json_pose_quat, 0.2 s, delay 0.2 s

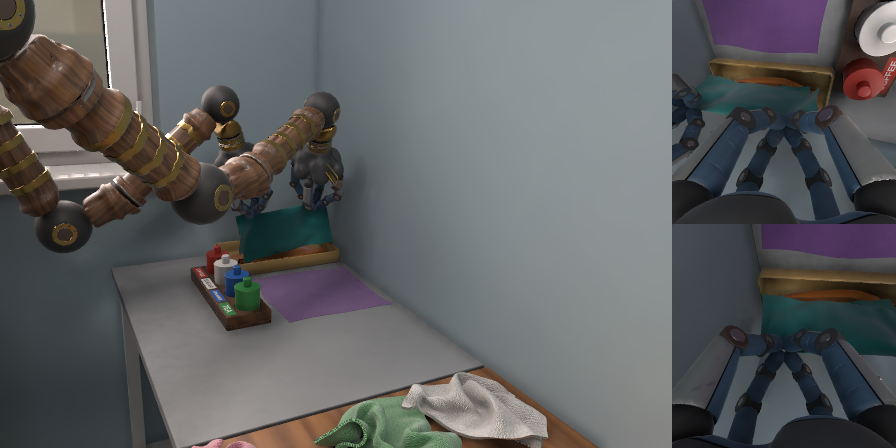R 861 111 948, 25 38 -89, -55 81 19, 8, tips 0 -15 175, 13 -2 174, -1 12 174, -12 0 173. L 694 148 947, 35 12 -93, -79 -50 -36, 5, tips 0 13 177, 10 1 174, 0 -11 176, -12 0 176. Base. Camera -47 -1023 1341, 63 72 -30, 76 -65 3
{"right": {"position": [0.861, 0.111, 0.948], "rotation": [0.176, -0.266, 0.935, 0.154], "gripper": 0.008, "thumb": [0.000, -0.015, 0.175], "index": [0.013, -0.002, 0.174], "middle": [-0.001, 0.012, 0.174], "ring": [-0.012, 0.000, 0.173]}, "left": {"position": [0.694, 0.148, 0.947], "rotation": [0.142, -0.857, 0.479, -0.125], "gripper": 0.005, "thumb": [0.000, 0.013, 0.177], "index": [0.010, 0.001, 0.174], "middle": [0.000, -0.011, 0.176], "ring": [-0.012, 0.000, 0.176]}, "base": [0.000, 0.000, 0.000]}

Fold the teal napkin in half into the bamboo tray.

{"right": {"position": [0.861, 0.111, 0.942], "rotation": [0.178, -0.266, 0.935, 0.155], "gripper": 0.000, "thumb": [0.000, -0.014, 0.174], "index": [0.008, 0.000, 0.171], "middle": [0.000, 0.008, 0.171], "ring": [-0.008, 0.000, 0.171]}, "left": {"position": [0.694, 0.147, 0.941], "rotation": [0.136, -0.859, 0.481, -0.114], "gripper": 0.000, "thumb": [0.000, 0.008, 0.173], "index": [0.004, 0.000, 0.171], "middle": [0.000, -0.003, 0.171], "ring": [-0.003, 0.000, 0.171]}}
